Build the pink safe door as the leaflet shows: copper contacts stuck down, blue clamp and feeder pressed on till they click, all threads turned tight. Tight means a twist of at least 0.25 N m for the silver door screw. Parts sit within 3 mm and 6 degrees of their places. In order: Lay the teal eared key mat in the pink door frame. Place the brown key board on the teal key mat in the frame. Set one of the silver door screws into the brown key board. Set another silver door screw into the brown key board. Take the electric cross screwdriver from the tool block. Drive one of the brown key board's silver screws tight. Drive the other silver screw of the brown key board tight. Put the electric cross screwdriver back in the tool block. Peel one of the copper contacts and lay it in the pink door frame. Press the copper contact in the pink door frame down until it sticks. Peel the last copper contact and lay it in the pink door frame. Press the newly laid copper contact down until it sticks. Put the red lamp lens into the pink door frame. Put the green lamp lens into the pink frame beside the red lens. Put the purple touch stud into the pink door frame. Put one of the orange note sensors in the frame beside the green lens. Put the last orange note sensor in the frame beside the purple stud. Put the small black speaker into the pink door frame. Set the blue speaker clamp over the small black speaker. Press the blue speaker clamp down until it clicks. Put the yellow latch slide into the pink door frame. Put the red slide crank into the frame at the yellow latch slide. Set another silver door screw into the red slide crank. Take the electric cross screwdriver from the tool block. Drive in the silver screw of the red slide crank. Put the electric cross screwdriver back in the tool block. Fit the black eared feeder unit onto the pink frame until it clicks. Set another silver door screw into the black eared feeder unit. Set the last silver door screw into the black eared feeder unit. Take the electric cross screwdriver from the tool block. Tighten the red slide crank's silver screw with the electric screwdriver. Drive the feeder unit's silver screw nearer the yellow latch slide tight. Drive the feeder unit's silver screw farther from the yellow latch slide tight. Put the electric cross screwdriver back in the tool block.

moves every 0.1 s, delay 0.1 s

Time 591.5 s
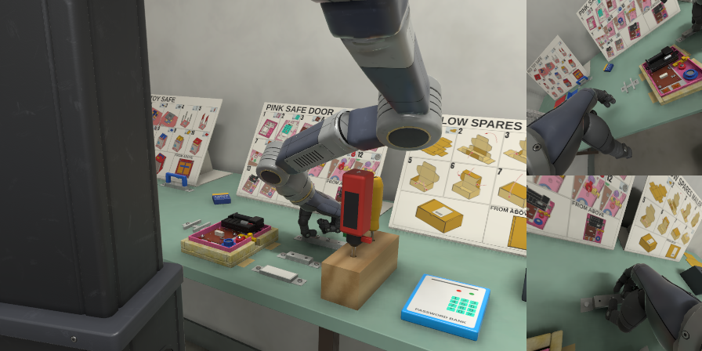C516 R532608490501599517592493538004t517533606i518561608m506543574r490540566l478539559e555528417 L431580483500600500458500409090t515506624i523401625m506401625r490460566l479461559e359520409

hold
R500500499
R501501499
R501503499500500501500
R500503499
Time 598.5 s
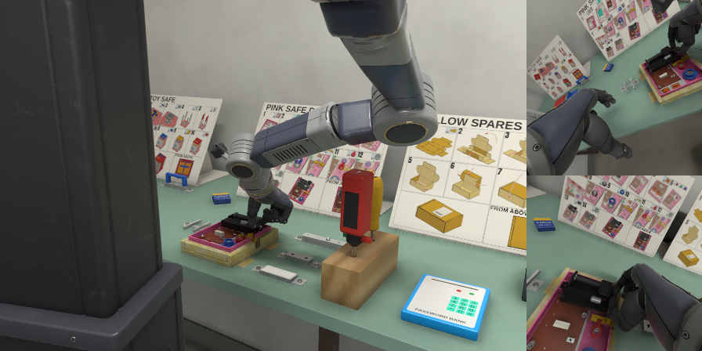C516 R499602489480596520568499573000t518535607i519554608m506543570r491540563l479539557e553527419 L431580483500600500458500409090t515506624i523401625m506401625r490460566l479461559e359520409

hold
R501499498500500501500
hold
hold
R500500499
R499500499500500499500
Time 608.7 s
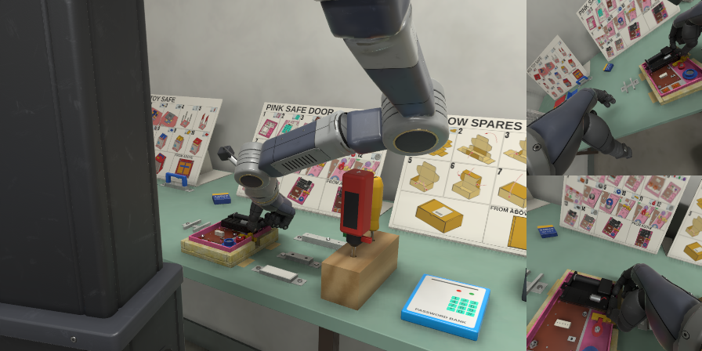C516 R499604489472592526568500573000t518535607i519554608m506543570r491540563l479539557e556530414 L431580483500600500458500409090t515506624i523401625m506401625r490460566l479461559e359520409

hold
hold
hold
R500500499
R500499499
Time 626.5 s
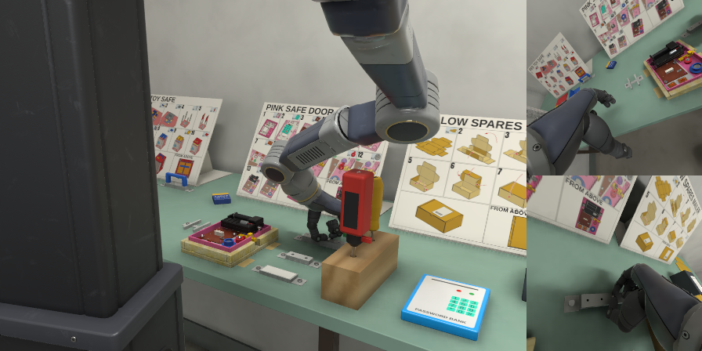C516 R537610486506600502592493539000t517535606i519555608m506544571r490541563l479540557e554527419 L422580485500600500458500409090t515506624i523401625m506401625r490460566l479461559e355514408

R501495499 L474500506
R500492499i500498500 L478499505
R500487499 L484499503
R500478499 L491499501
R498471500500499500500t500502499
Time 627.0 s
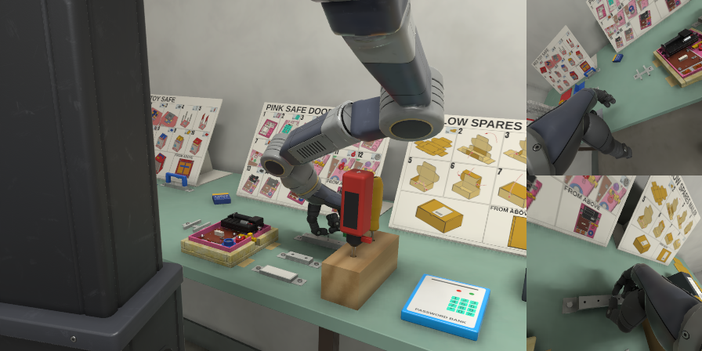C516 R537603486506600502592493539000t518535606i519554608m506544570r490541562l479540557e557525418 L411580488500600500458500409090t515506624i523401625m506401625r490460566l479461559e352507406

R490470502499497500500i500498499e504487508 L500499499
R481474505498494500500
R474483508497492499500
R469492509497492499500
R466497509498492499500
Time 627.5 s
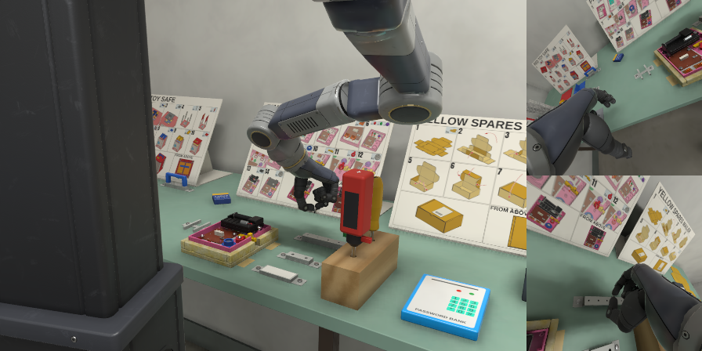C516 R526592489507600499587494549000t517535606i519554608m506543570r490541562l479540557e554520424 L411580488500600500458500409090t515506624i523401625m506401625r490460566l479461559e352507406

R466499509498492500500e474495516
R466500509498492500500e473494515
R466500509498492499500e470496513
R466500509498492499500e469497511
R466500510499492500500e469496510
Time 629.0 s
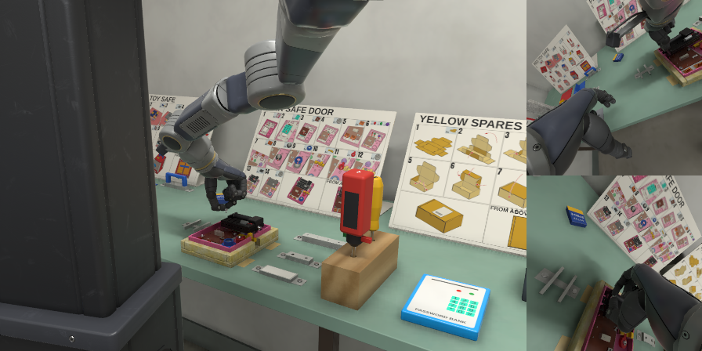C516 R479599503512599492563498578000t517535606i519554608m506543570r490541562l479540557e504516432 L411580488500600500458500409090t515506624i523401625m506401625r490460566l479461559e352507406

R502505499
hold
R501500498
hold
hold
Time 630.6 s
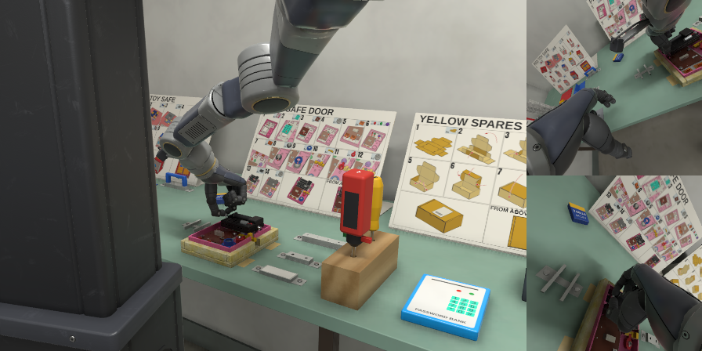C516 R479601503512599493563498578000t517535606i519554608m506543570r490541562l479540557e503517431 L411580488500600500458500409090t515506624i523401625m506401625r490460566l479461559e352507406

R501502497
hold
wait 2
R500500498
R500501498
hold
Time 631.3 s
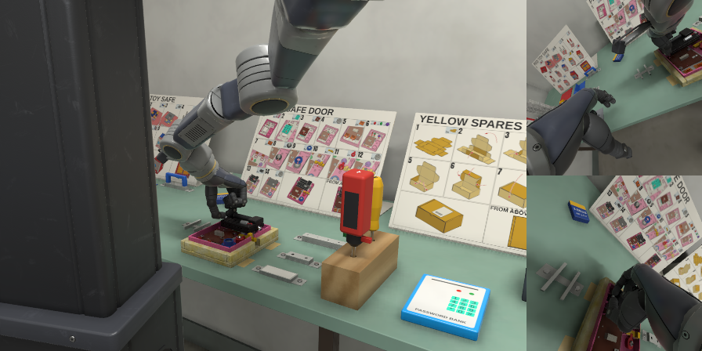C516 R479602503512599493563498578000t517535606i519554608m506543570r490541562l479540557e502518430 L411580488500600500458500409090t515506624i523401625m506401625r490460566l479461559e352507406

hold
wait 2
R501500498
R501501498
R501502498
hold
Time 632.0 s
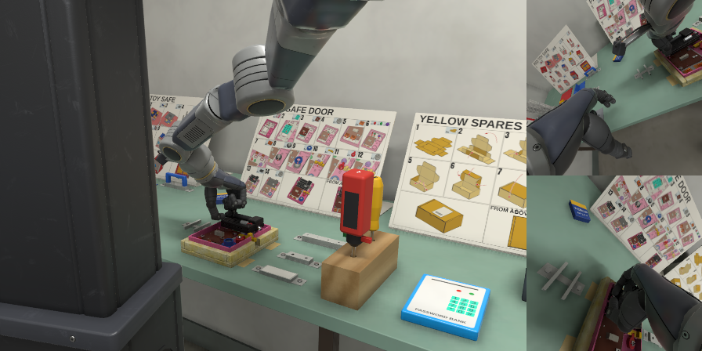C516 R479603503512599493563498578000t517535606i519554608m506543570r490541562l479540557e500518429 L411580488500600500458500409090t515506624i523401625m506401625r490460566l479461559e352507406

R501501498t500501500
hold
hold
hold
hold
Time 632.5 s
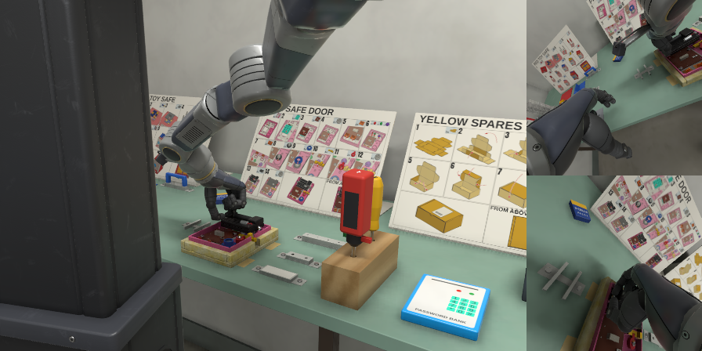C516 R479603503512599493563498578000t517535606i519554608m506543570r490541562l479540557e500518429 L411580488500600500458500409090t515506624i523401625m506401625r490460566l479461559e352507407

R502500498
R502500499
hold
R502500499
hold
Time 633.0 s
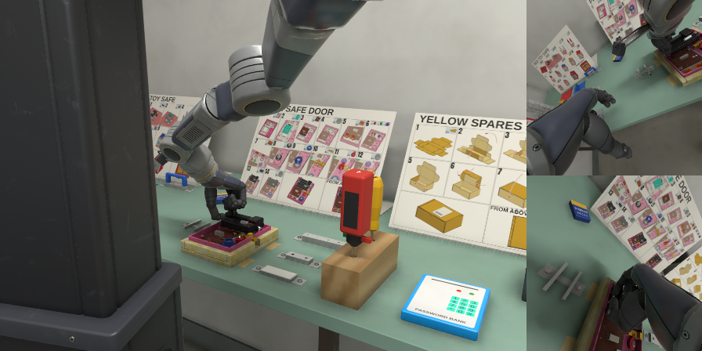C516 R479603503512599493563498578000t517535606i519554608m506543570r490541562l479540557e500518429 L411580488500600500458500409090t515506624i523401625m506401625r490460566l479461559e352507407

hold
hold
hold
R501500498
R501501498
hold
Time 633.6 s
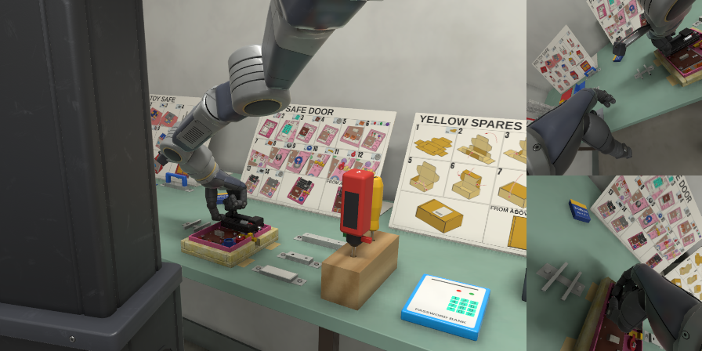C516 R479603503512599493563498578000t517535606i519554608m506543570r490541562l479540557e499518429 L411580488500600500458500409090t515506624i523401625m506401625r490460566l479461559e352507407

R502501498
hold
hold
R502500498
R502499498
R502498498
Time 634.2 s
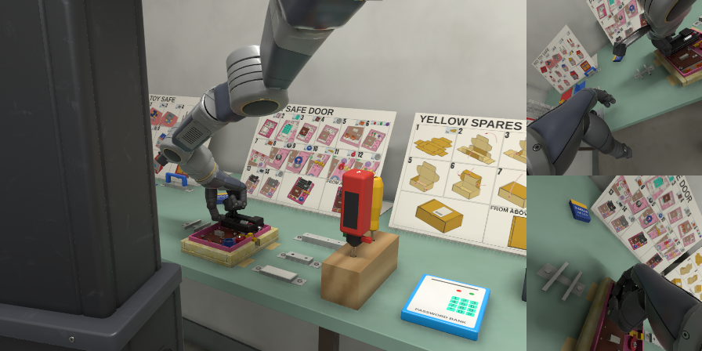C516 R479603503512599493563498578000t517535606i519554608m506543570r490541562l479540557e499518429 L411580488500600500458500409090t515506624i523401625m506401625r490460566l479461559e352507407

R502497498
R501496498
hold
hold
hold
hold
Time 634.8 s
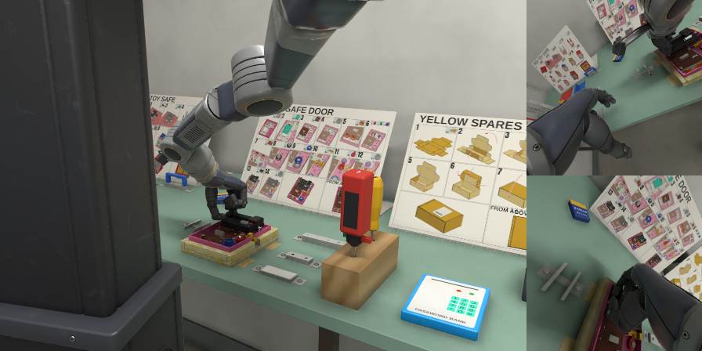C516 R479603503512599493563498578000t517534607i519554608m506543570r490541562l479540557e501518430 L411580488500600500458500409090t515506624i523401625m506401625r490460566l479461559e352507406

R501499498
R501500498
R501501498
hold
R501500498
hold
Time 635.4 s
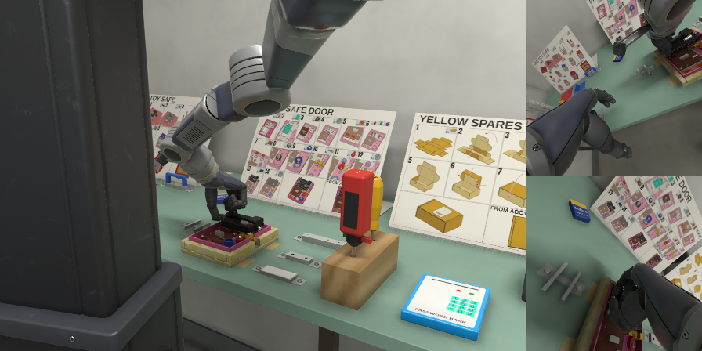C516 R479603503512599493563498578000t517534606i519554608m506543570r490541562l479540557e500518429 L411580488500600500458500409090t515506624i523401625m506401625r490460566l479461559e352507406

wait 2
Rt500501500i500499500
Rt500499500i500501500
Rt500497500i500502500
Rt500496500i499504500
Rt500496500i499507500m500500501r500500501l500500501
Rt501500500m500500502r500500502
Rm500500502l500500502
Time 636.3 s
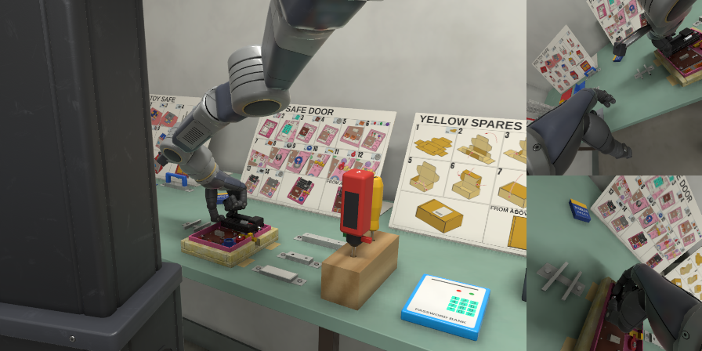C516 R479603503512599493563498578006t517530606i518559608m506543571r490541563l479540557e500518429 L411580488500600500458500409090t515506624i523401625m506401625r490460566l479461559e352507406

Rt500502500m500500502r500500502
Rm500500502l500499501
Rr500499501l500499501
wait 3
Lt500501500i500498500m500499500r500501505l500501501
Lt500503500i499496500m499496501r499499525l501503514
Lt500505499i498495500m498494501r496474550l499491538
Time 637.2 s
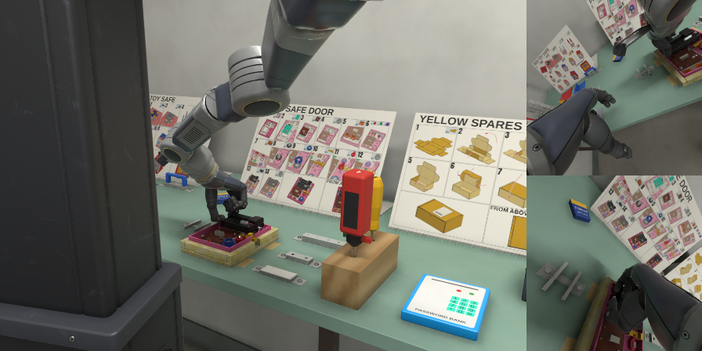C516 R479603503512599493563498578005t517532606i518562608m506543574r490540566l479539559e500518429 L411580488500600500458500409094t515508624i523398625m506399625r490462575l479463564e352507406

Lt500504499i498496499m498494500r497442548l493458546
Lt500503499r499442527l491438528
Lr501460504l495450505
Lr501483498l499474493
Lr500492499l500489495
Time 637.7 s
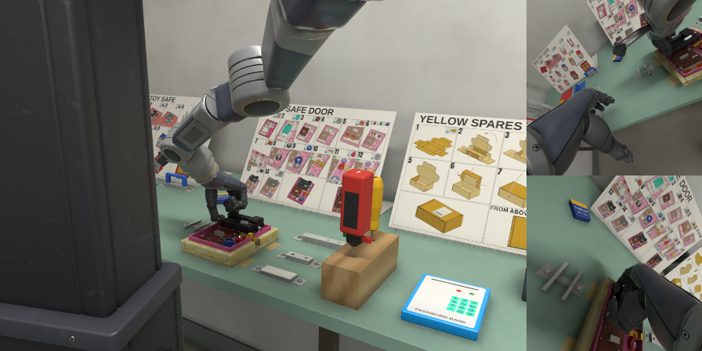C516 R479603503512599493563498578005t517532606i518562608m506543574r490540566l479539559e500518429 L411580488500600500458500409096t515512623i521398625m504393625r488396622l472401605e352507407

hold
hold
hold
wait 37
R501497498 Lt500487501i500506500m500509500r500509500l501506503
R501493498 L502498498t500483501i500510500m500512500r500512500l501509505
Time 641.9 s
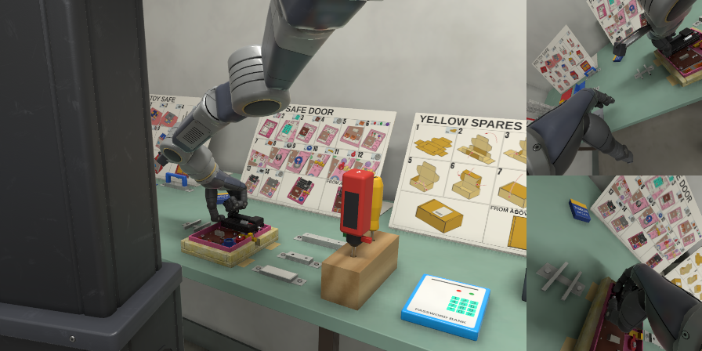C516 R479603503512599493563498578005t517532606i518562608m506543574r490540566l479539559e500518429 L411580488500600500458500409089t515505624i521402626m504399625r488399622l472399604e352507406

R501485499 L508489495i500510500m500512500r500511500
R502477498e522491512 L516479492500501500500i500502499m500505500r500504500l500506503
R508470495500499500500e536488514 L522471490i500503500m500505500r500504500l500503501
R514466491500498501500 L525467489500502500500m500504500r500505500l500504502
R520462487500497501500 L527463487e499488513
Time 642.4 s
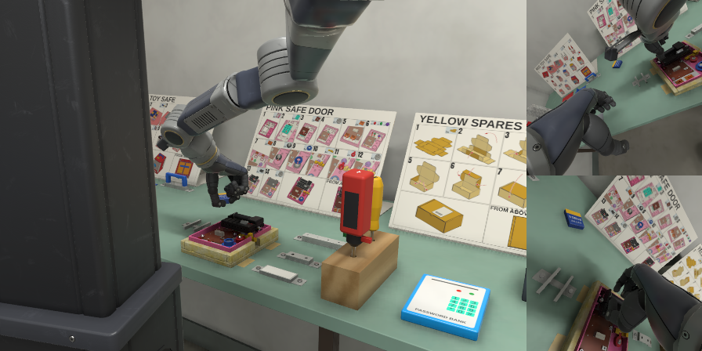C516 R483589501512599494561498579005t517532606i518562608m506543574r490540566l479539559e517514435 L421566484500600500456500410070t515495624i521410626m504410625r488409622l472409608e351505408

R526459484500496501500 L529461486500501500500
R530457483500495501500 L531460485500502500500
R530456482500495501500e551486497 L533461485
R530457482500495501500e548483494 L536466484499502500500
R530457482500495501500e544483491 L540473482499502500500
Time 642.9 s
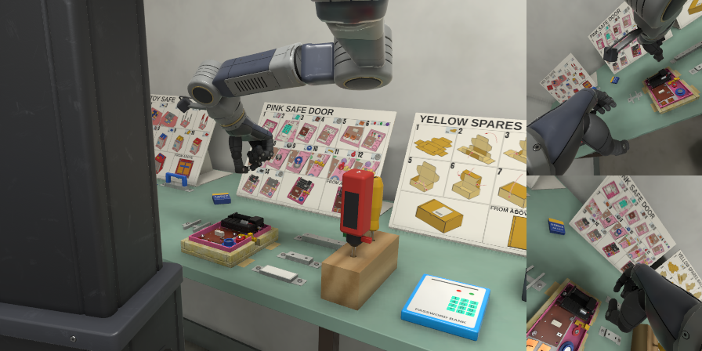C516 R497568493511599496554498584005t517532606i518562608m506543574r490540566l479539559e546507435 L437548477500600500454500411070t515495624i521410626m504410625r488410622l472409609e353500420

R530457482500495501500e541483489 L544481480500502500500
R531458482500495501500e540483486 L547489478
R533461481499494501500e540483482 L548495478500502500500
R537465479499494502500e542486475 L549498478
R541473476500495502500e544491467 L549500478500502500500
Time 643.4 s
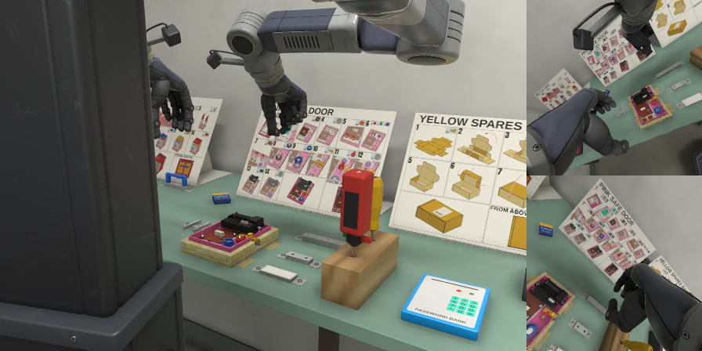C516 R514547483509600497545499589005t517532606i518562608m506543574r490540566l479539559e569498425 L462542466500600500451500413070t515495624i521410626m504410625r488410622l472409609e370502446

R544483473500495501500e544493460 L549500477
R546491472500495501500e541497453 L548500477500502500500
R547496472500495501500e538500446 L548500477500502500500
R547499472500495501500e533501440 L548500478500502500500e565501523
R546500472500495501500e528500436 L548500478500502500500e564499516
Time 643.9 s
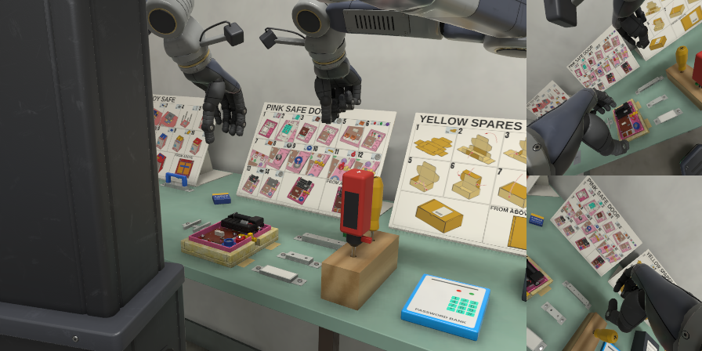C516 R542542466506600498536499593005t517532606i518562608m506543574r490540566l479539559e590497397 L491542453500600500448500415070t515495624i521410626m504410625r488410622l472409609e404504464

R546500472500495501500e521498433 L547499478500502500500e562500509
R546499472500495501500e514497431 L547499477e561500503
R546501472500495501500e507498431 L547500478500502499500e557498498
R546504472500495501500e499498433 L547500478e554497494
R544511473500495501500e493500439 L546499478500502500500e551497490
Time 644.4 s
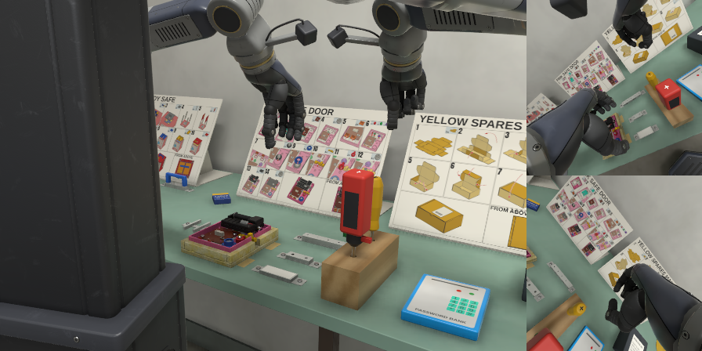C516 R565543453504600499527500596005t517532606i518562608m506543574r490540566l479539559e596496360 L515543443499600500446499416070t515495624i521410626m504410625r488410622l472409609e437503465

R541519475500494501500e489503447 L546499478e549496486
R537528478500494501500e487506457 L545501479500502499500e545496484
R533535480500495501500e487509468 L545503479e542496481
R530539481500495501500e488509476 L535505484500502499500
R528541482500495501500e490508482 L520508491
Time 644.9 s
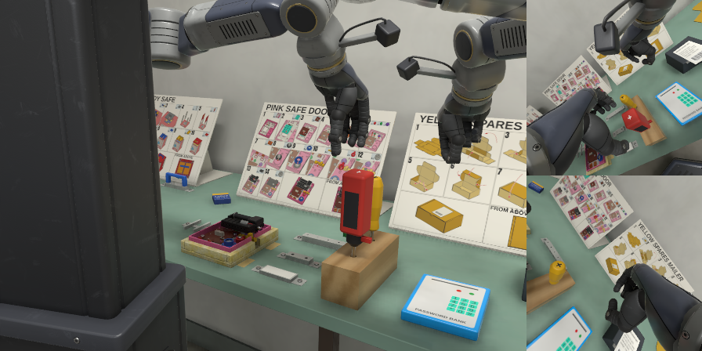C516 R585560441502600499517500599005t517532606i518562608m506543574r490540566l479539559e589499338 L539544432499600499443499418070t515495624i521410626m504410625r488410622l472409609e461501456

R527541483500495501500e492509488 L507507496
R527540483501495501500e493510492
R522533485501496500500e495508496 L498500499
R515521490500497500500e497507499
R507510495e499505501 L499500499
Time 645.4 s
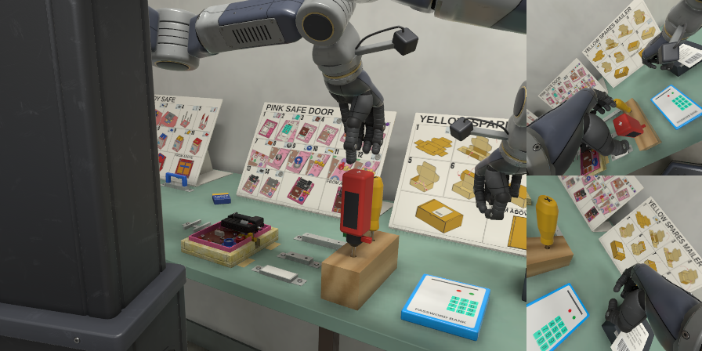C516 R599579433499600500509500600005t517532606i518562608m506543574r490540566l479539559e586503334 L541546431499600500443499418070t515495624i521410626m504410625r488410622l472409609e462502455

hold
hold
hold
R498499499
hold
hold
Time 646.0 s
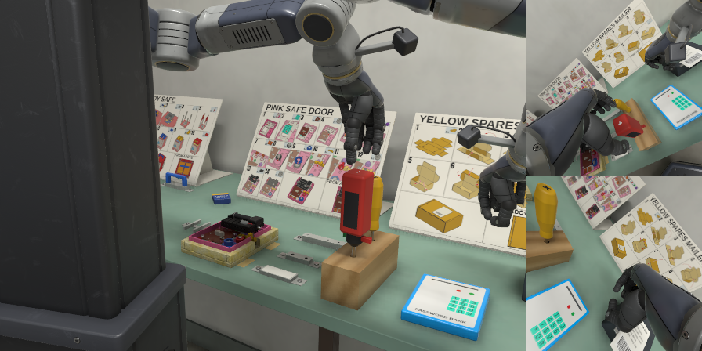C516 R599580433500600500509500600005t517532606i518562608m506543574r490540566l479539559e586504334 L541546431499600499443499418070t515495624i521410626m504410625r488410622l472409609e462502455

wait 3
R497499500 L497499500
R497499501
hold
hold
L500510503501502499500t500497501m500502500r500501500l500502501
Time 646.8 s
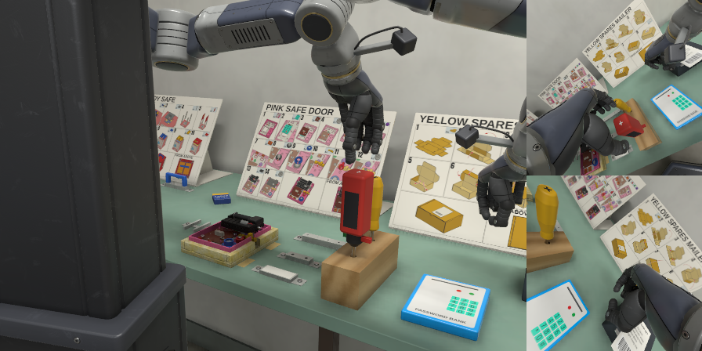C516 R598580433500600500509500600005t517532606i518562608m506543574r490540566l479539559e586504334 L541546431499600499443499418070t515495624i521410626m504410625r488410622l472409609e462502455

L501520507501503499500t500496501i500504500m500504500r500504500l500503501
R498499499 L500525506m500504500
L499524502500501500500t499500500i500499500m500501500
L499524499t500490499i500503500m500502500e497509498
L499524499t500500499i500501500m500501500e498508497
